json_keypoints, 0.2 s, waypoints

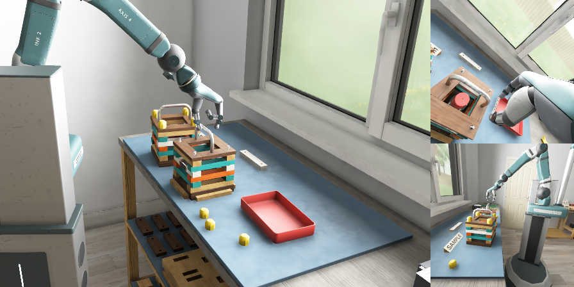R 183 -465 248, -3 -1 -100, 27 -96 0, 23, tips 15 20 125, 15 73 126, 6 44 74. Base. Camera -1079 -396 714, 92 -7 -38, -6 -100 3
{"arm": {"points": [186.9, -463.4, 368.1, 177.2, -443.7, 248.2, 189.0, -485.3, 248.2], "thumb": [15.2, 20.3, 124.5], "index": [15.2, 73.3, 125.6], "middle": [6.5, 43.7, 74.0]}, "base": [0.0, 0.0, 0.000]}

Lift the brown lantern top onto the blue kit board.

{"arm": {"points": [229.3, -458.8, 385.3, 220.0, -438.5, 265.3, 232.5, -481.1, 265.3], "thumb": [15.3, 20.4, 124.5], "index": [15.3, 73.9, 125.4], "middle": [6.5, 43.7, 74.2]}, "base": [0.1, 0.0, 0.000]}
